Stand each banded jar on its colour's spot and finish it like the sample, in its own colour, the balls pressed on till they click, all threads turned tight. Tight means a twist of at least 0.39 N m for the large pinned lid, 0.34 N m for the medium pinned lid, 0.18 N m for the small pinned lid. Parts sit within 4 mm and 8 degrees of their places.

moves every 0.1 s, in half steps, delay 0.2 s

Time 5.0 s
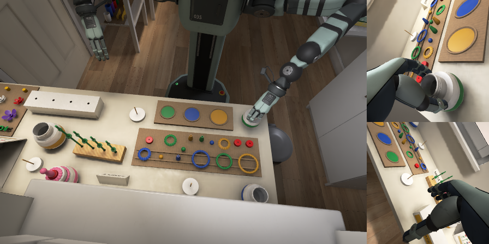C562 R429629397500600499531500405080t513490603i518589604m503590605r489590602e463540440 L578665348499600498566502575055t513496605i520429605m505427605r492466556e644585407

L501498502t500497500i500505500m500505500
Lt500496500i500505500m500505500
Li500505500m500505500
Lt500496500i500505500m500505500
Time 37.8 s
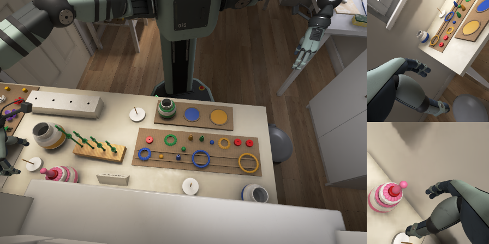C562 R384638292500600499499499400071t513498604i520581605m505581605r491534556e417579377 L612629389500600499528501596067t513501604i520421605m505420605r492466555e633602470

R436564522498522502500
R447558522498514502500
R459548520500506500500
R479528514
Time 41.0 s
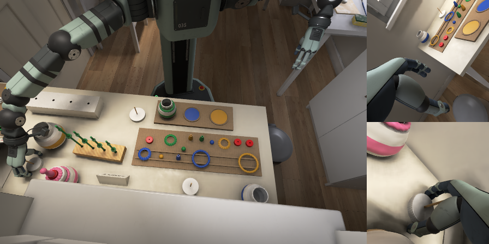C562 R365679298500600498478498403062t513502605i520576605m505577605r491534556e408609377 L612629389500600499528501596067t513501604i520421605m505420605r492466555e633602470

Rt500505500i500494500m500495500
Rt500504500i500494500m500495500
Rt500499500i500499500m500495500
Rt500499500m500495500
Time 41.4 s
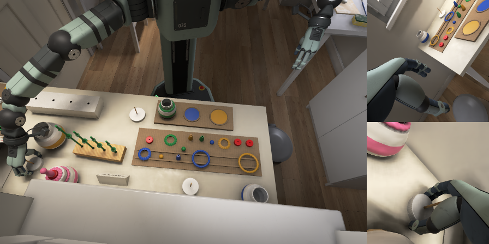C562 R365679298500600498478498403052t513506604i520570605m505572605r491534556e408609377 L612629389500600499528501596067t513501604i520421605m505420605r492466555e633602470

Ri500501500m500495500
Rt500508500i500497500m500498499r500500499
Rt501516499i500494500m500496499r500500497
Rt501521498i499491499m500494498
Rm500492498
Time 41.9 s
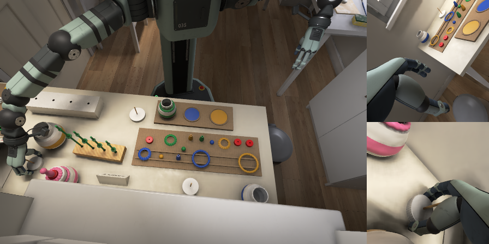C562 R365679298500600498478498403050t513505604i520569605m505567605r491534555e408609377 L612629389500600499528501596067t513501604i520421605m505420605r492466555e633602470

Ri499489499m500490498r500500498
Rr500500498
Rm500491498r500500498
hold
Rt501519498i499490499r500500498
Lt500503500i500495499m500498500r500500501
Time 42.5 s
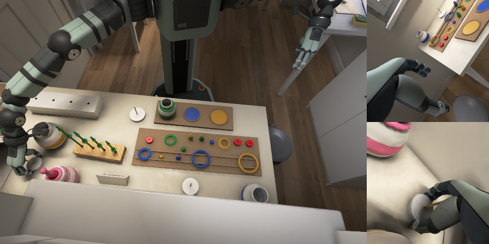C562 R365679298500600498478498403047t513507604i520568605m505567605r491534551e408609377 L612629389500600499528501596067t513501604i520421605m505420605r492466555e633602470

Lt500514497i499484495m499490497r499499513
Rr500501498 Lt499523492i498475489m499480493r498479536
Lt499525487i498476487m498473487r496447540
Lt499518488i499483489m499481490r498425518
Lt500509491i499492494m499487492r500441498
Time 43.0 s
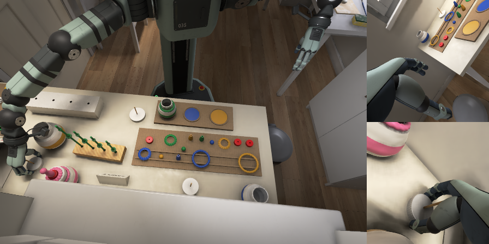C562 R365679298500600498478498403047t513507604i520568605m505567605r491534549e408609377 L612629389500600499528501596081t512509603i520411603m505415604r491467563e633602470

Rr500501499 Lt501504495
Lr501490494
R499494504 L496500501t501499501i500503502m500502502r500501502
R501468506500498500500 L473508494501498504500t500495505i500506505m500507505r500507506
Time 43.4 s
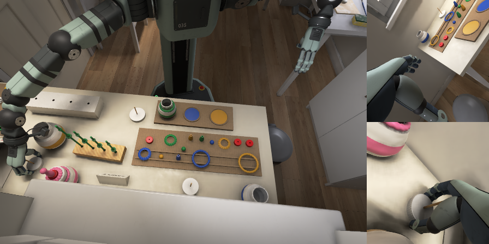C562 R365679298500600498478498403047t513507604i520568605m505567605r491535547e408609377 L612629389500600499528501596081t512531590i518390590m504390592r489392590e633602470

R500440510500494500500 L446518487502496511500t500491507i500509507m500510507r500511508
R502426519500486500500 L426526481506494522500t500489508i500511508m500511508r500511508
R505426526500476500500 L415528479508492530500t500491506i500506504m500505504r500506504
R509434526500468500500 L411530476507490534500i500506504m500505503r500504502
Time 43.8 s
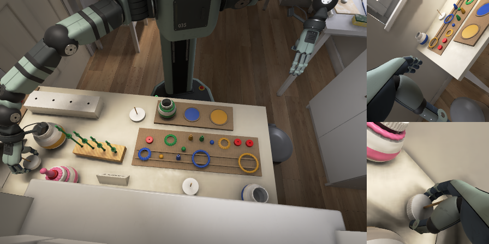C562 R365672299500600498480498402047t513507604i520568605m505567605r491536547e408602377 L606631387497600500526501597081t512527593i518395594m504395596r490396594e633600469

R511444527500464500500 L409530475507490536500t500496502m500503502r500502501
R517450528500464500500 L409530475505490536500t500503499m500503501
R523452529502464500500e487492516 L411530476505490536500t500505497m500501501
R529454530502464498500 L413530478505490538500t500502499
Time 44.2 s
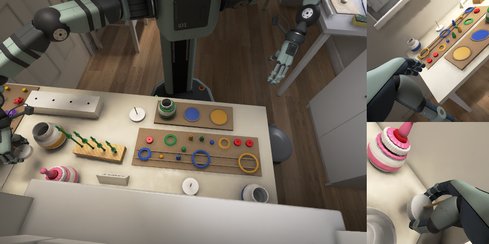C562 R366658304500600498503498400047t513507604i520568605m505567605r491536547e405593382 L586637381473596505519500598081t513518599i517403600m504403601r490403598e633595463

R532458533500464498500 L411532478503490537500t500497501i500501500
R536462534500462500500 L411532476503488537500t500495502i500503501m500501500e496502440
R540466535500464500500 L411530476503488537500t500499500i501500500
R542470533500464500500 L411532476501490537500t500499500i500499499
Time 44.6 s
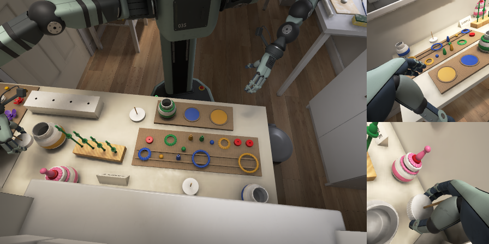C562 R372648310500600498530498405047t513507604i520568605m505567605r491536547e403590385 L565644375448585506512500599081t513520598i517405601m504404602r490404599e633592454

R546474534502464500500 L411532476501490537500t500497501i500501500m500501500
R546478536502464500500e507472506 L411532476501488537500t500493503i500504501m500502501
R548480534500464498500e508466512 L413532476499488536500m500502501
R550482535500464498500e508464512 L411534476499488536500t500502500i500497499m500499500
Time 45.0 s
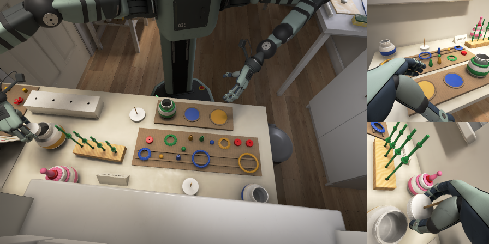C562 R381642317500600498555498417047t513507604i520568605m505567605r491536547e403584387 L543651370426567503505500600081t513517599i518406601m504405602r490404599e630594437

R552484535500464500500e511464506 L411534476499488536500i500496499
R552488533500462500500e513468507 L411534476497490534500
R552492533502464500500e511472504 L413530476496490530500t500502499
R551494531502464500500e515474505 L428524481496494518500
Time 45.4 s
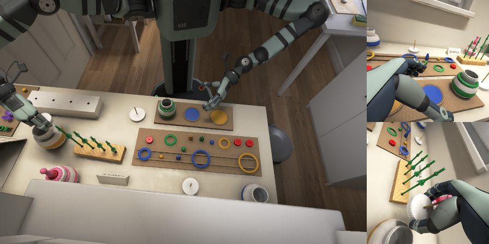C562 R391638324501600498576498435047t513507604i520568605m505567605r491536547e406576389 L523658364411545497497500600081t513515601i518406601m504405602r490404599e622608418

R553494531500464500500e516476503 L447518487498496508500
R553494531500464500500e518476502 L473508494
R553496531500464500500e519480498 L492502500
R555498532500464500500e521480496
